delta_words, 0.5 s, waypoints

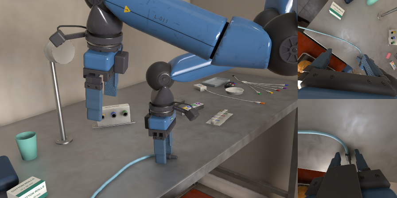R 19 419 774, 0 100 0, 34 0 94, 46. L -108 205 620, -14 97 20, 20 -17 96, 94. Camera 434, -2 31 95, 100 6 0

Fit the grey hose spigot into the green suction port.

R right 1 down 2 tipaway 0 close 40 L right 1
